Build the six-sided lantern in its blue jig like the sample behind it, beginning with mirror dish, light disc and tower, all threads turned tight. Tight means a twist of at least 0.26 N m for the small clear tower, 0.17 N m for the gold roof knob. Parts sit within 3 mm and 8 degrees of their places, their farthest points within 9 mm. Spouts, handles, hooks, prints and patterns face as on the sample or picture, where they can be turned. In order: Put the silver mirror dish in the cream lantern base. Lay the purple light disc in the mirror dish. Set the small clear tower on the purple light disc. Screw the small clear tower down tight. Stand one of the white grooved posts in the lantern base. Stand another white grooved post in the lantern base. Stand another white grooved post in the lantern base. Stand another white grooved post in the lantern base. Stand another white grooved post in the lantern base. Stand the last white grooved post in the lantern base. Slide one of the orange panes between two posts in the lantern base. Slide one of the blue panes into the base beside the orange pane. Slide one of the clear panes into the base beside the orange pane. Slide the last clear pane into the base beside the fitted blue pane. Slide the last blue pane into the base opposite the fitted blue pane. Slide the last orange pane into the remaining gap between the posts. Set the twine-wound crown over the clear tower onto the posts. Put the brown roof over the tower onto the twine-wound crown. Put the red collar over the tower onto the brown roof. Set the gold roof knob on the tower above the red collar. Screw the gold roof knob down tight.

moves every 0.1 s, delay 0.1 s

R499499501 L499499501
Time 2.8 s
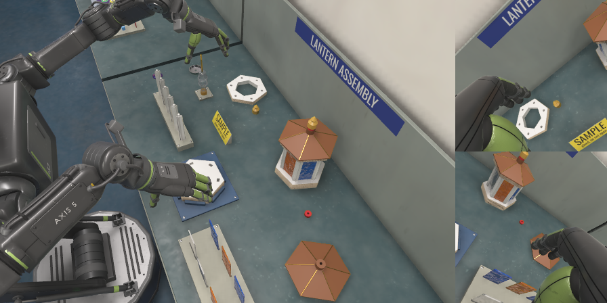C553 R475668345501600500594500534096t515488623i521606624m504606625r487607622l472604602e409620272 L486661457500600500406500467096t515512623i521394624m504394625r487393622l472396602e406651485

R499497501 L499497501
R498491500e500493500 L498492500e500493500
R498484500e500485500 L498485500e500486501
R499479500e500480500 L499478500e500480500
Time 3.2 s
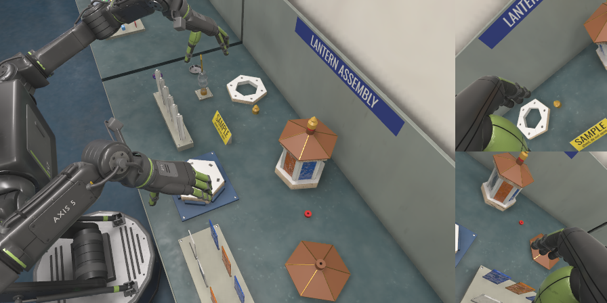C553 R475666345500600500594500534096t515488623i521606624m504606625r487607622l472604602e409619273 L486659457500600500406500467096t515512623i521394624m504394625r487393622l472396602e406649485

R499475501e500479501 L499475501e500477499
R499475501e500479501 L499475501e500478499
R498478500e500479500 L498478500e500480500
R498478500e500479500 L498478500e500480500
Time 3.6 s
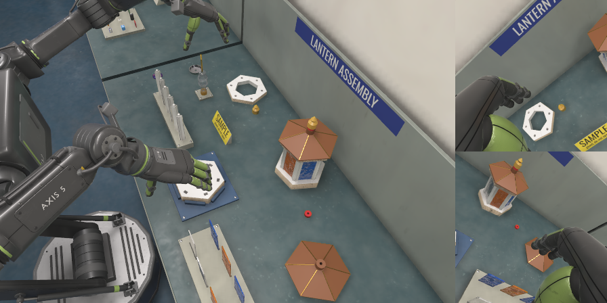C553 R475655345500600500594500534096t515488623i521606624m504606625r487607622l472604602e409610273 L486648457500600500406500467096t515512623i521394624m504394625r487393622l472396602e406640484

R499477500e500479500 L499478501e500479500
R499478501e500479501 L499479501e500480500
R498480501e500480500 L498480500e500481500
R498480500e501481500 L498479500e500481500
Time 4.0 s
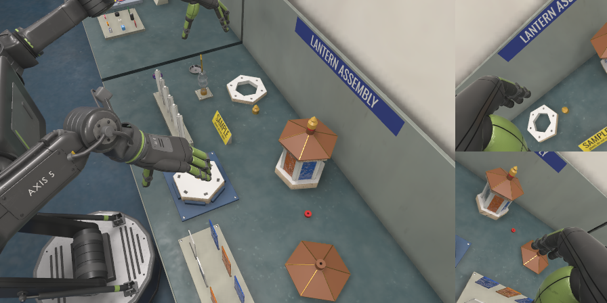C553 R475646345501600500594500534096t515488623i521606624m504606625r487607622l472604602e409600273 L486639457500600500406500467096t515512623i521394624m504394625r487393622l472396602e406630484

R499479500e501480500 L498479500e500480500
R499479501e501479501 L499479500e500480500
R498479501e500479501 L499480501e500481500
R498482500e501481500 L498483501e500483501
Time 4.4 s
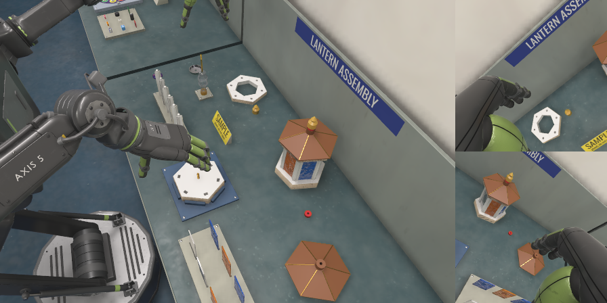C553 R475637345500600500594500534096t515488623i521606624m504606625r487607622l472604602e409592273 L486630457500600500406500467096t515512623i521394624m504394625r487393622l472396602e406621484

R498489500e502485499 L498489501e499488502
hold
hold
hold
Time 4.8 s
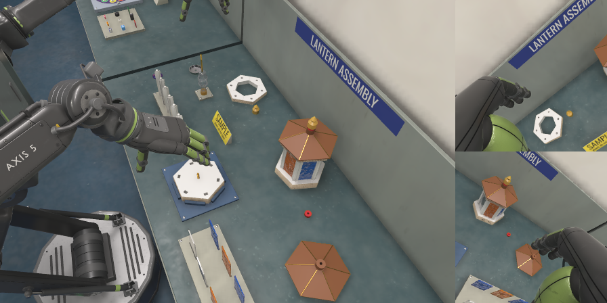C553 R475634345500600500594500534096t515488623i521606624m504606625r487607622l472604602e409585272 L486627457500600500406500467096t515512623i521394624m504394625r487393622l472396602e406616485

L498497500
hold
B500502498
R499498501 B499509487
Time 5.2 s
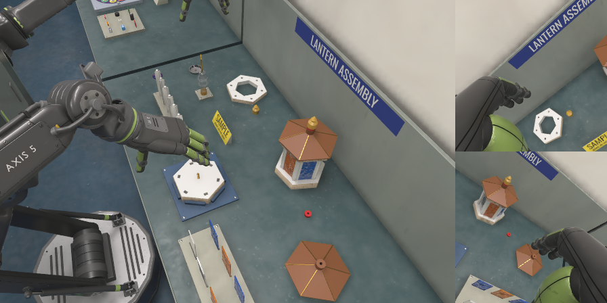C553 R474634345500600500594500534096t515488623i521606624m504606625r487607622l472604602e409586272 L486627457500600500406500467096t515512623i521394624m504394625r487393622l472396602e406616485

B498520469
B497530452
B497536444
B497538443
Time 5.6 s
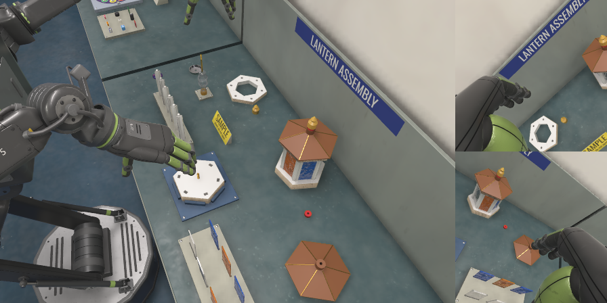C553 R466634341500600500597500524096t515488623i521606624m504606625r487607622l472604602e397585276 L490627451500600500403500478096t515512623i521394624m504394625r487393622l472396602e411616488

B497533450
B498523464
B500510483
hold
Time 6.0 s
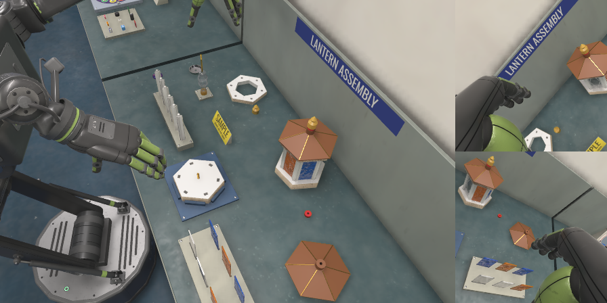C553 R455633341501600499599499511096t515488623i521606624m504606625r487607622l472604602e375586284 L493627447500600499400500491096t515512623i521394624m504394625r487393622l472396602e422616491

hold
hold
hold
hold
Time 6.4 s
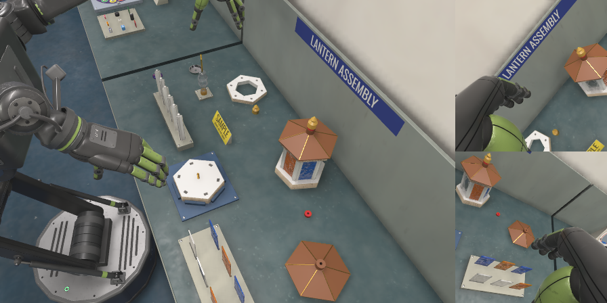C553 R456634338500600500599500511096t515488623i521606624m504606625r487607622l472604602e375586284 L494627443500600500400500491096t515512623i521394624m504394625r487393622l472396602e423616491

hold
hold
hold
hold
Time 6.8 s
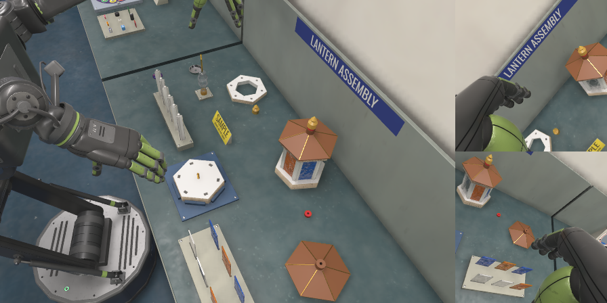C553 R456634339500600500599500511096t515488623i521606624m504606625r487607622l472604602e375586284 L493627445500600500400500491096t515512623i521394624m504394625r487393622l472396602e422616491

hold
hold
Li501500500m501500500r500516501l500505502
Li502500500r500543492l502529507
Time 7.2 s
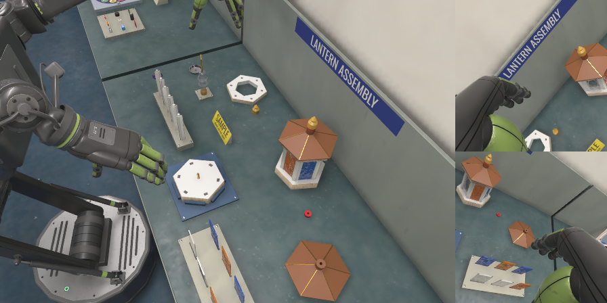C553 R456634339500600500599500511096t515488623i521606624m504606625r487607622l472604602e375586284 L494627444500600500400500491096t515512623i521394624m504394625r487394622l472396602e422616491

Li502500500m502500500r502561465l506557491
Lr503546448l507557463
Ll504531455
Ll500507469
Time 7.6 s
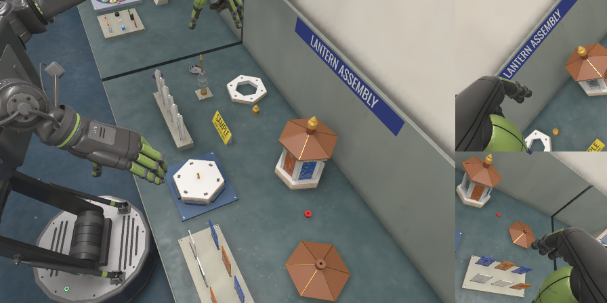C553 R456634339500600500599500511096t515488623i521606624m504606625r487607622l472604602e375586284 L494627444500600500400500491096t515512623i523394624m506394625r490459579l479461581e422616491

Ll500500490
Lt500497501i500504501m500504500r500500496l501500495
L497502507t500488501i500513501m500512500l501499497
L494507515500499500500i501507501m500512500
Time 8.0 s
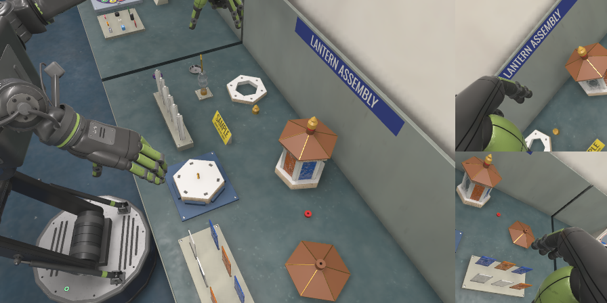C553 R456634339500600500599500511096t515488623i521606624m504606625r487607622l472604602e375586284 L493627445500600500400500491096t515510624i523398625m506396625r490460568l479462561e422616491

L492518525500497500500t500495500i501504500m500505500
L490529533500497500500t500499500
L489535536500498500500t500494501i500505500m500504500r500500499
L489536536500498500500t500497500i500501500m500502500
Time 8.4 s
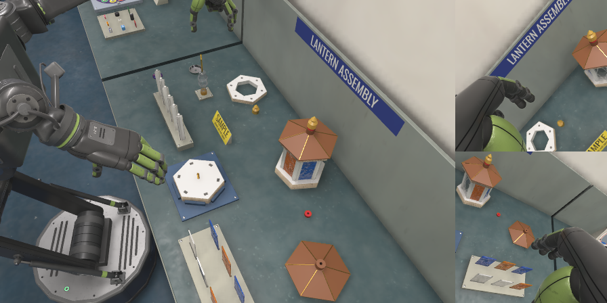C553 R456634339500600500599500511096t515488623i521606624m504606625r487607622l472604602e375586284 L490637456500600500401500487082t515501624i524405626m506405625r490460567l479461559e418622500

L489537535500497500500t500493500i499502500m500503500
L489538534500497500500t500501500i500501500m501500500
L489537534500498500500m501500500e473518525
L489537535500498500500t500503500m500499500
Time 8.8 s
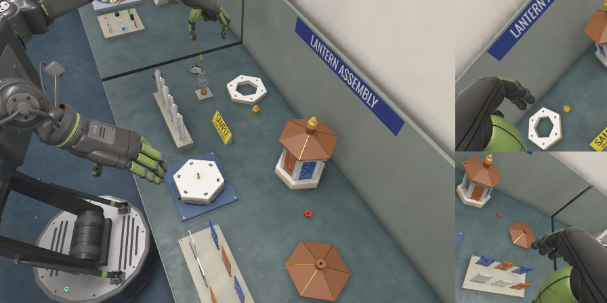C553 R456634339500600500599500511096t515488623i521606624m504606625r487607622l472604602e375586284 L486654471500600500401500483074t515497625i524408626m507408625r490460566l479461559e409633512

L489537535500497500500m499500500
L489537534500497500500
L489537534500498500500
L489537534500498500500
